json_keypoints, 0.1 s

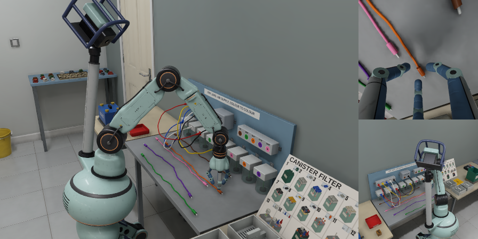R 388 -252 42, 1 0 -100, 47 -88 0, 40, tips 0 -28 147, 24 14 147, -24 14 147. Base. Camera -397 -1257 871, 46 81 -37, 87 -49 0
{"arm": {"points": [387.0, -251.8, 162.0, 373.5, -225.5, 42.0, 401.8, -278.1, 42.1], "thumb": [0.0, -27.8, 146.9], "index": [23.8, 13.7, 146.8], "middle": [-24.5, 14.2, 147.1]}, "base": [0.0, 0.0, 0.000]}

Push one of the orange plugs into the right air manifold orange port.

{"arm": {"points": [384.4, -251.7, 157.9, 373.7, -230.7, 37.8, 396.2, -272.6, 37.9], "thumb": [0.0, -22.1, 146.9], "index": [18.0, 10.5, 145.8], "middle": [-18.7, 10.5, 146.1]}, "base": [-0.1, 0.0, 0.000]}
